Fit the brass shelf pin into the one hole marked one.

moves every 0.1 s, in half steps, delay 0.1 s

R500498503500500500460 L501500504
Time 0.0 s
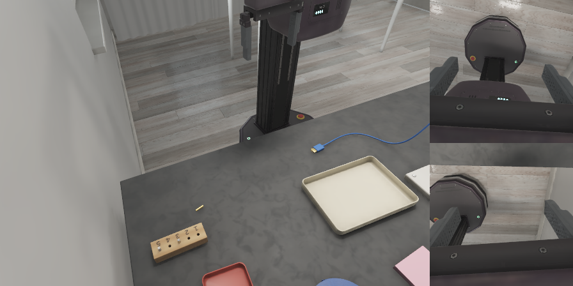C544 R525569394500600500411500455110e499503465 L607555458500600500411500455110e650492528

R496504495494500502460
R488514484485500505460e485506507
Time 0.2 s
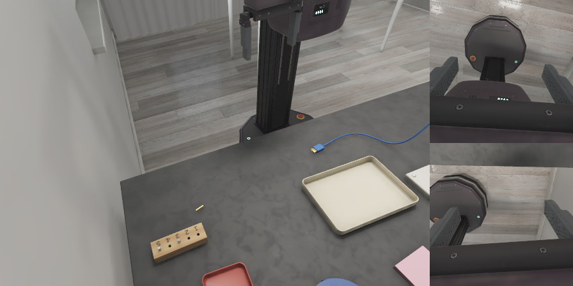C544 R525570393499600498411499455110e499504465 L607555458500600500411500455110e650492529

R477526470478500506500 L500498503
R469536458470500508500
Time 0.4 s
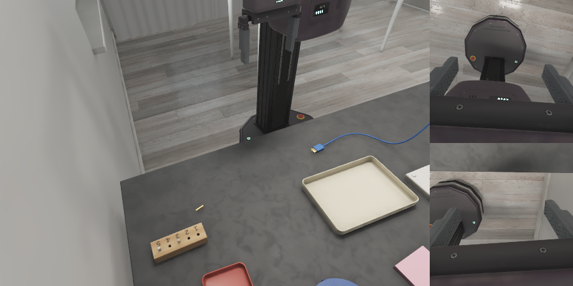C544 R523573390497600491411493455099e496505467 L607555458500600500411500455110e650492528

R464542449464500507460
R464542446463502506460
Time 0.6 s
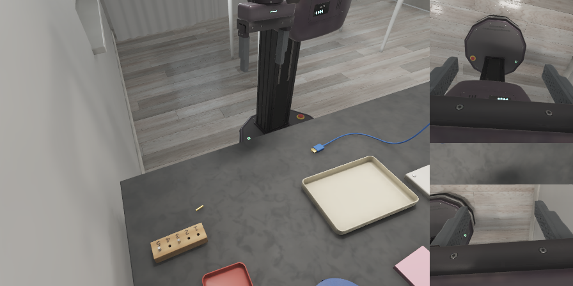C544 R518578384494597478411485457070e490509468 L607555458500600500411500455110e649492529

R464542446463504506460
R463542445463506503466
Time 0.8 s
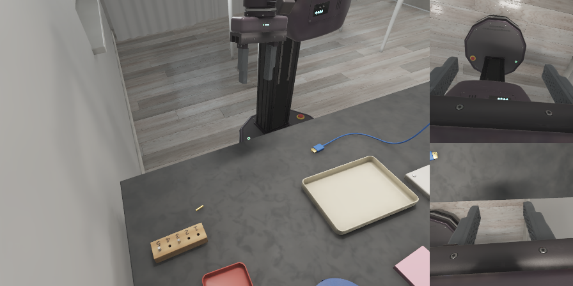C544 R514583378492593465411478461041e484514468 L607555458500600500411500455110e650492529

R462544443463510500500
R462544443463512497500e463546500
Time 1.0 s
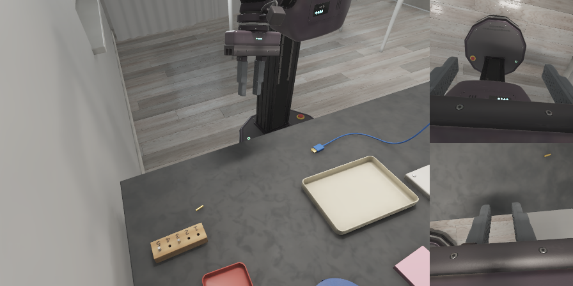C544 R510588372491588453410473467022e479519468 L607555458500600500411500455110e650492529

R462544443465514496500e467544499
R459544443466516495500e471544494
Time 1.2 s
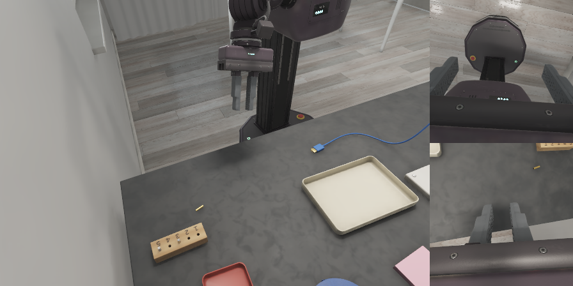C544 R506593365489581443408471476022e476524468 L607555458500600500411500455110e650492529

R460542445469518492500e477542488
R460540447472522490500
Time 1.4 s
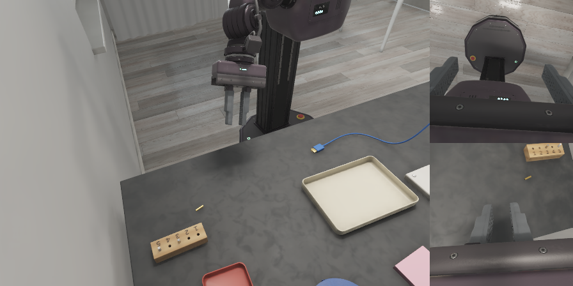C544 R501598359488575435405471485022e473528467 L607555458500600500411500455110e650492529

R462538451475526487500
R466534455480528486500
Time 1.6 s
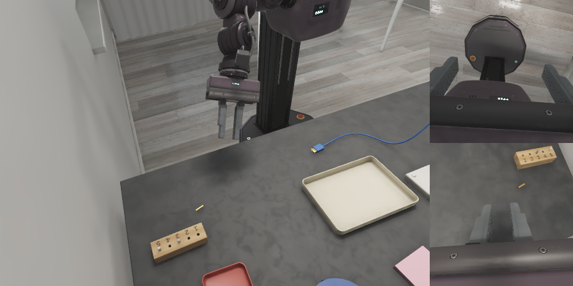C544 R497602353485569429403475497022e472533464 L607555458500600500411500455110e650492529

R469530458484530485500
R472526461487530485500
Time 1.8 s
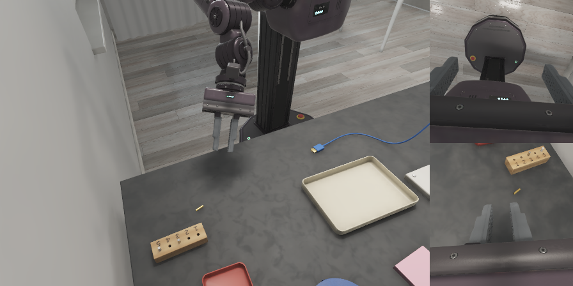C544 R494606348481566427402481509022e471538461 L607555458500600500411500455110e650492529

R476524466490532485500
R477520470494534487500
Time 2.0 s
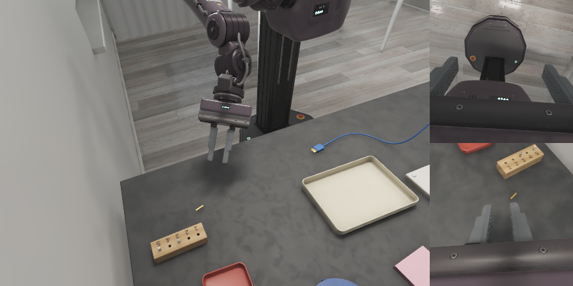C544 R491609343476564427403488521022e470544457 L607555458500600500411500455110e650492529

R480516477496530490500
R488510484498522491500
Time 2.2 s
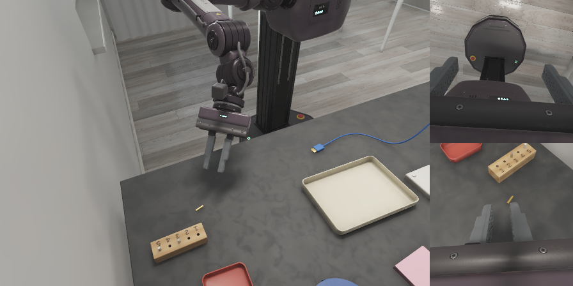C544 R489611340470565430406492533022e470554453 L607555458500600500411500455110e650492529

R491506489498518494500
R488506492498520494500e519644479
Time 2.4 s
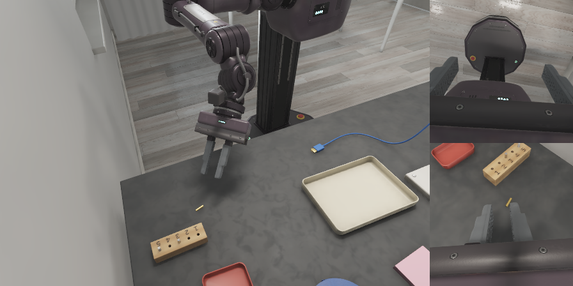C544 R488612339467565432408495539022e470563451 L607555458500600500411500455110e650492529

R485510492501526492500e541652467
R482518489505532490500e560612453 L501500502
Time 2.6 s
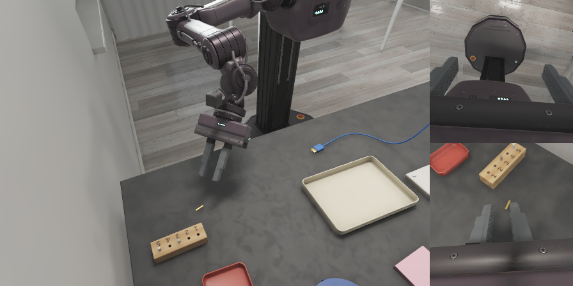C544 R485613338463567435412498548022e474580448 L607555458500600500411500455110e650492529

R493506482503534492500e569570443
R495506485503536492500
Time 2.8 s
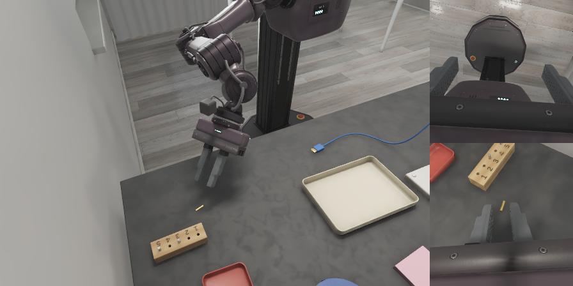C544 R484615335458569442419501559022e481588442 L607555458500600500411500455110e650492529

R494504487505536493500
R494502490506534495500
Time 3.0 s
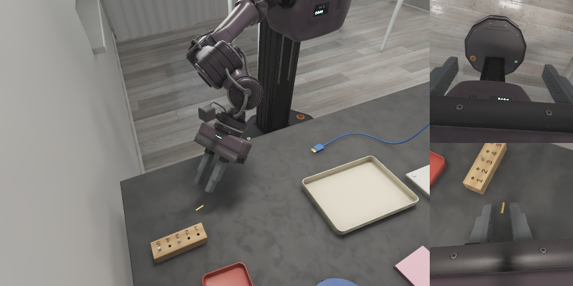C544 R483616334452572449428502570022e489591436 L607555458500600500411500455110e650492529

R496500493506528495500e561512460
R497500497507522496500e549512471
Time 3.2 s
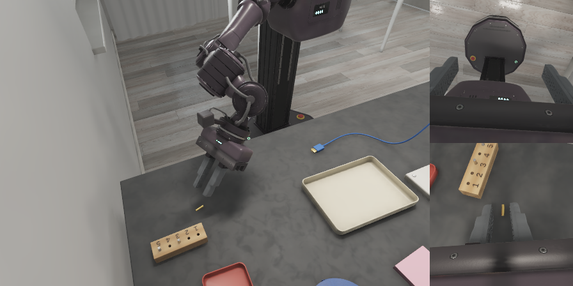C544 R483616332449574457436501577022e495592431 L607555458500600500411500455110e650492529

R498500501504514499500
hold
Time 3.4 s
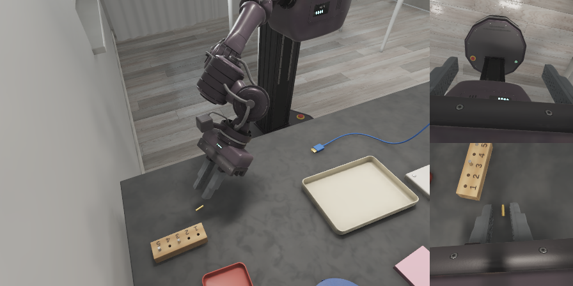C544 R483617332447576462441500581022e499593429 L607555458500600500411500455110e650492529

hold
hold
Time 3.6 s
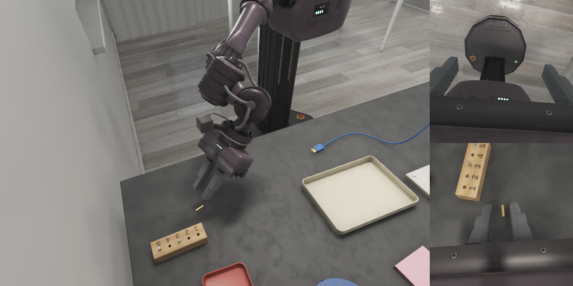C544 R483617332447576462441500581022e499593429 L607555458500600500411500455110e650492529

hold
R501496504
R502494506
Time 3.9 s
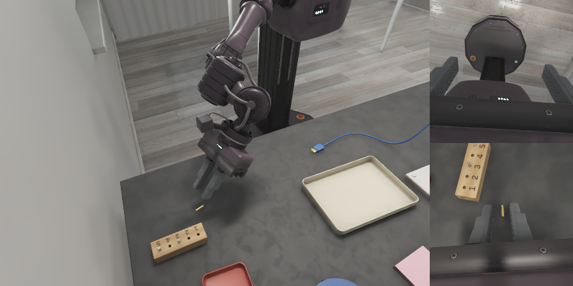C544 R482617332447575461441500581022e499593429 L607555458500600500411500455110e650492529

R502494506
hold
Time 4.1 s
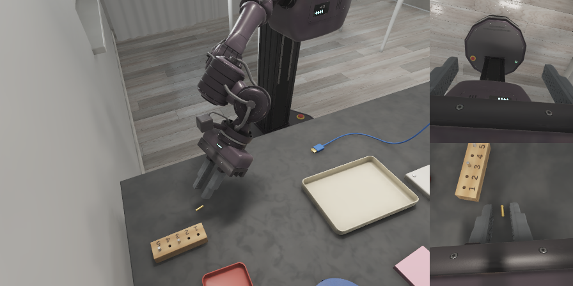C544 R483616332447575461441500581022e499593429 L607555458500600500411500455110e650492529

hold
R496514501492500509500
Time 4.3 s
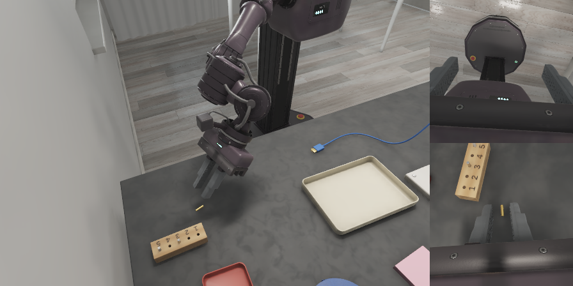C544 R483616332447575461441500581022e499593429 L607555458500600500411500455110e650492529

R492532497486500517500
R492540497484500522500
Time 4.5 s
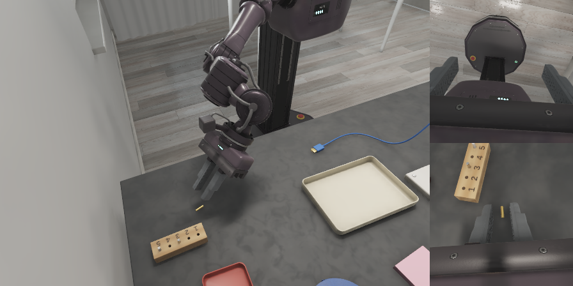C544 R482620332442570458441500581022e494594433 L607555458500600500411500455110e650492529

R496536498484500522500
R501528502487498516500
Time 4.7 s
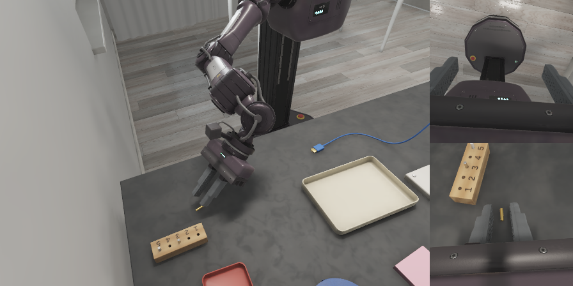C544 R481624331436562454442500581022e490593436 L607555458500600500411500455110e650492529

R501518504492498509500
R501506504495500504500
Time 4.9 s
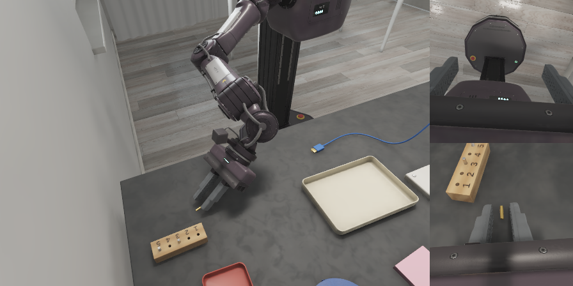C544 R481627331434558452441500581022e488592437 L607555458500600500411500455110e650492529

R500500503
hold
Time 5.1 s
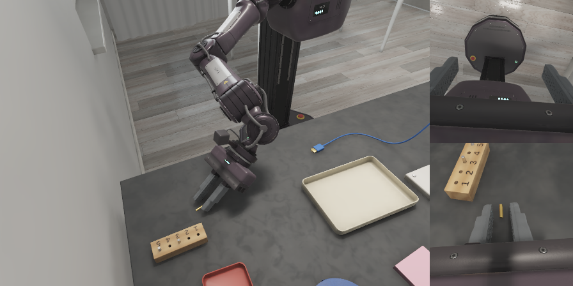C544 R481627331434557452441500581022e487592437 L607555458500600500411500455110e650492529

hold
R501500502
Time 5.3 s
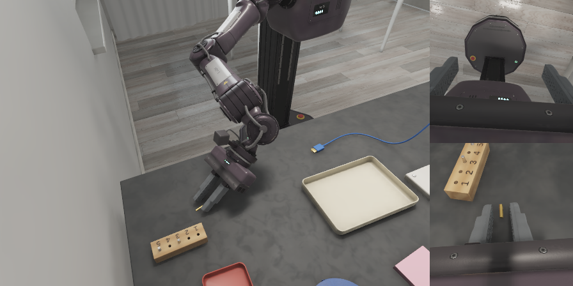C544 R481627331434557452441500581022e487592437 L607555458500600500411500455110e650492529

R501502502500500500478
R500502503
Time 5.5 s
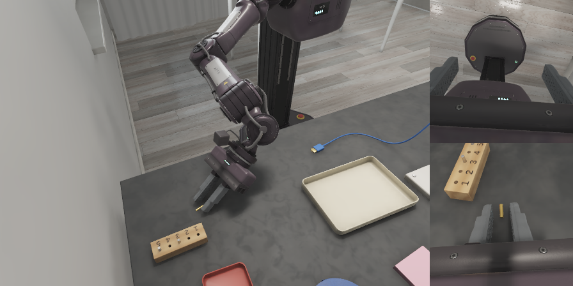C544 R481628331434557452441500581022e487592437 L607555458500600500411500455110e650492529

hold
hold
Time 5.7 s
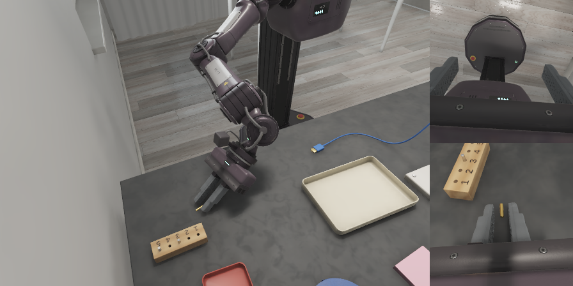C544 R481628331434557452441500581004e487592437 L607555458500600500411500455110e650492529

hold
hold
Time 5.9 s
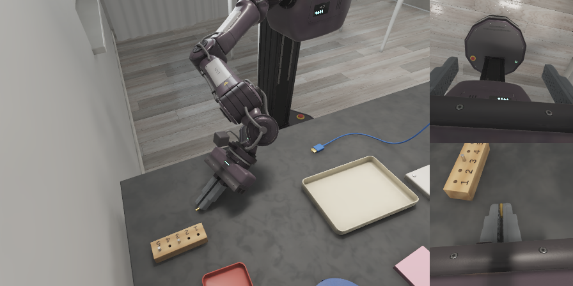C544 R481628331434557452441500581004e487592437 L607555458500600500411500455110e650492529

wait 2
R503490503499502498500
R501480504498506494500
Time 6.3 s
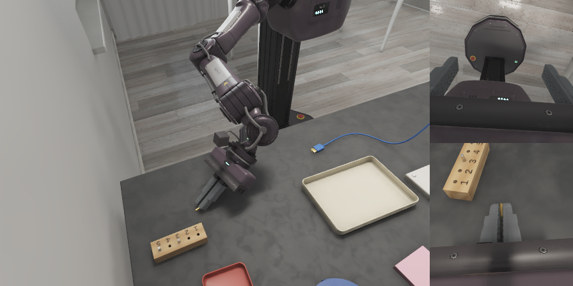C544 R481628331434558452442501581004e488592437 L607555458500600500411500455110e650492529

R500468503494512487500
R497462503492518478500
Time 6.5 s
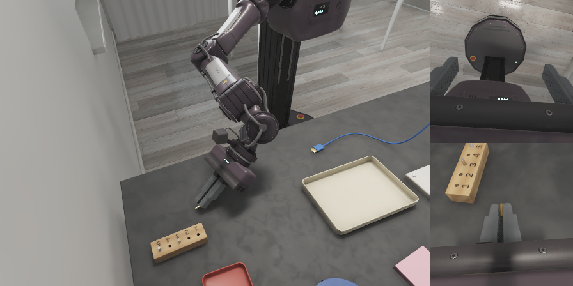C544 R481624331435560454445505584004e489593436 L607555458500600500411500455110e650492529

R497462503492522475500
R498464501489524475500
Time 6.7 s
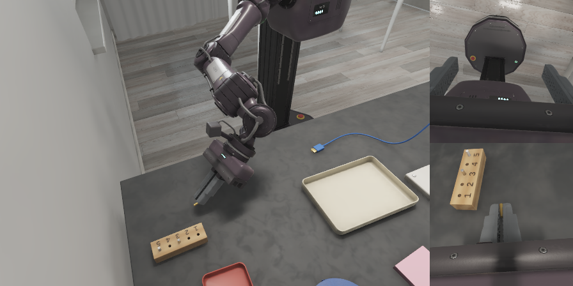C544 R480620331437565457453513587004e492595435 L607555458500600500411500455110e650492529

R500470500489524475500
R500472500491524474500
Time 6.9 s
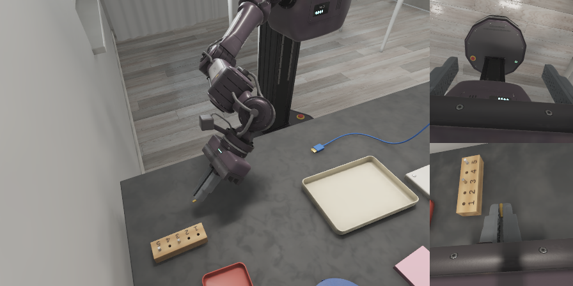C544 R480618331440569460463521591004e496596433 L607555458500600500411500455110e650492529

R499474498489524475500
R499478498489524475500
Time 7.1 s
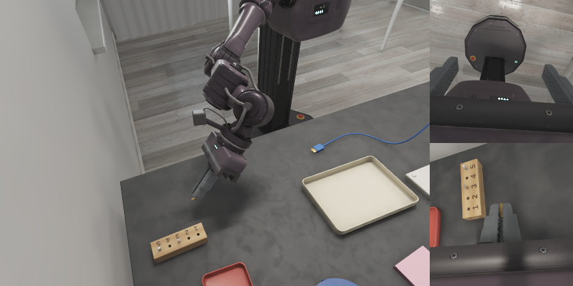C544 R480615330443573463474527593004e499596431 L607555458500600500411500455110e650492529

R499482496489524475500
R499484496489524475500
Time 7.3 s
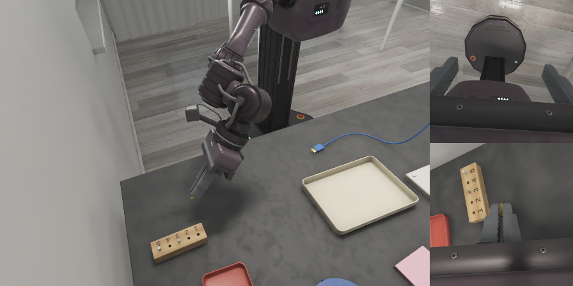C544 R480613329448577465486533593004e501596429 L607555458500600500411500455110e650492529

R499486496489524475500
R500488494489522475500
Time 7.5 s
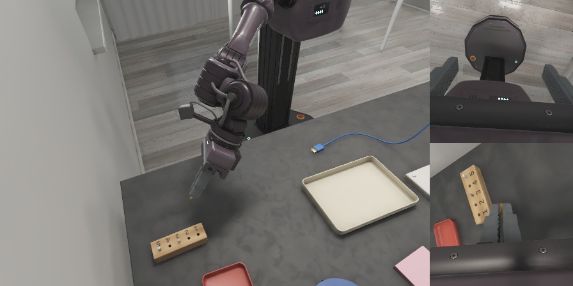C544 R479612328452581466498537593004e503595427 L607555458500600500411500455110e650492529

R500492494489522475500e509480487
R499492493489524475500e507478486
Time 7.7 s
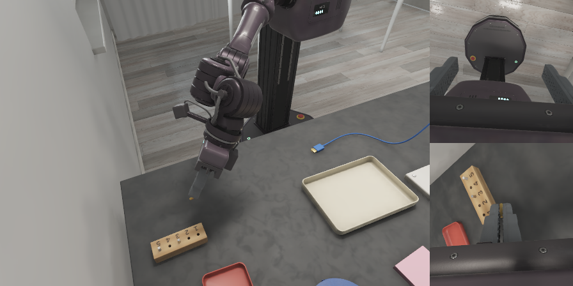C544 R479611327457584467510541591004e504593426 L607555458500600500411500455110e650492529

R499494493489524472500
R500496494489522472500
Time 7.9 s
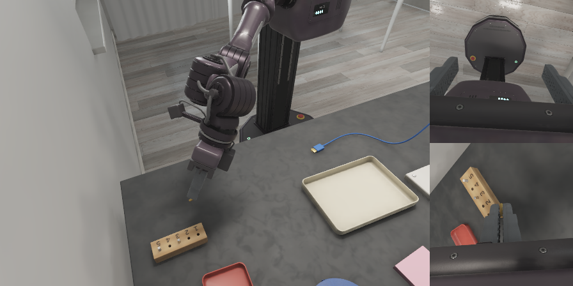C544 R479611326463587467522543588004e505591425 L607555458500600500411500455110e650492529

R500498494489522475500
R500498494489524475500
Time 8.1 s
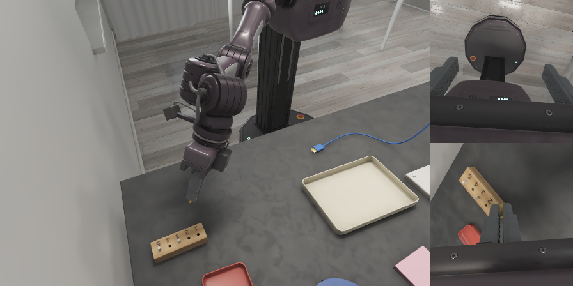C544 R479611325469589467534543584004e506591424 L607555458500600500411500455110e650492529

R502500493489524475500
R501500492489524475500
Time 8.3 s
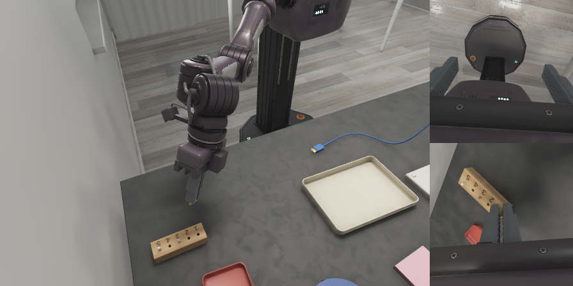C544 R479611324475590466546542578004e507590424 L607555458500600500411500455110e650492529

R501502492489524475500
R500504494489522475500
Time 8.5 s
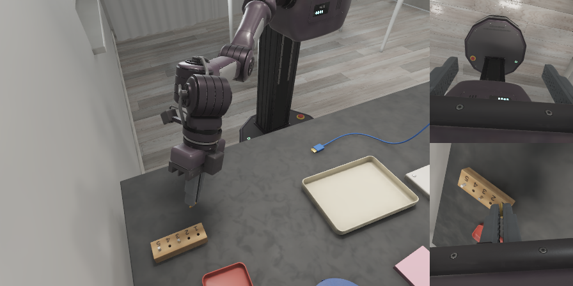C544 R479612323481591464557540572004e507590423 L607555458500600500411500455110e650492529

R503504495489522475500
R503504495491524474500
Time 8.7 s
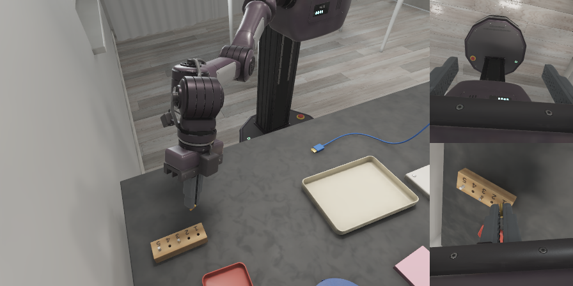C544 R479613322486591462567537565004e508590423 L607555458500600500411500455110e650492529

R502504493489524472500
R500504494488524474500e513514500
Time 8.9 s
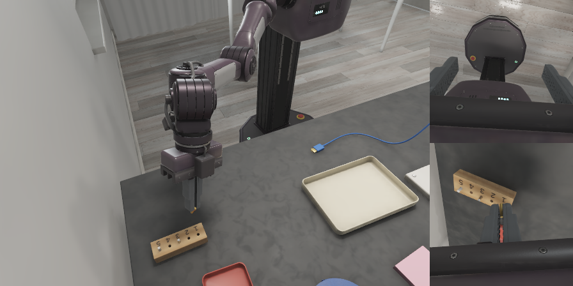C544 R479613321493591459576532557004e508590423 L607555458500600500411500455110e650492529

R502504496489524475500
R505506496489524475500
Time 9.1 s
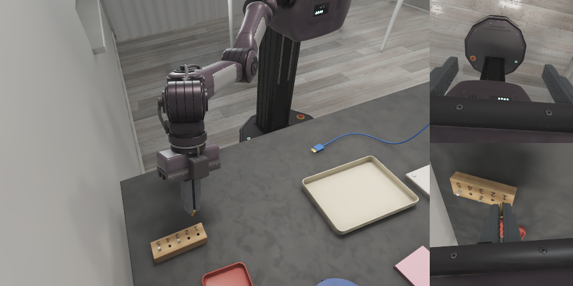C544 R479614320498590456584526548004e510593423 L607555458500600500411500455110e650492529

R505504496489524475500e517514498
R505506496491524474500
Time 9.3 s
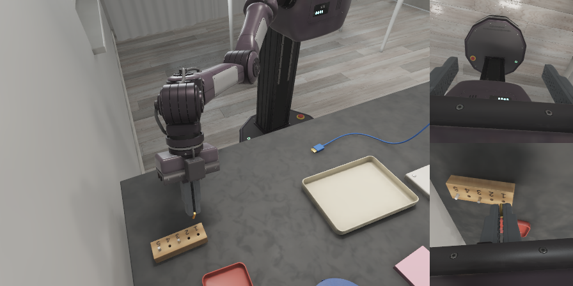C544 R479615319502588452590519539004e512595423 L607555458500600500411500455110e650492529

R505508496491522474500
R503506497490522477500e523514499
